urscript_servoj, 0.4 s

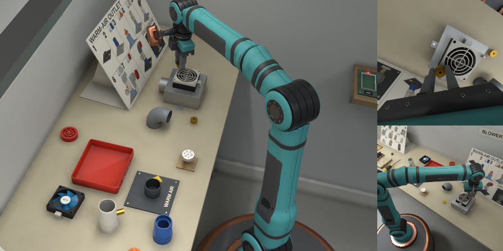R joints 44 2 97 0 82 -83, 506 -424 113, 0 0 -100, -64 77 0, 24. Camera 187 1046 1326, 12 -69 -71, -96 -25 8
servoj([0.7607, 0.0295, 1.6860, -0.0015, 1.4233, -1.4558])
rq_move(199)

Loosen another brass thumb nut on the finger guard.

servoj([0.7603, 0.0302, 1.6840, -0.0004, 1.4242, -2.4511])
rq_move(255)
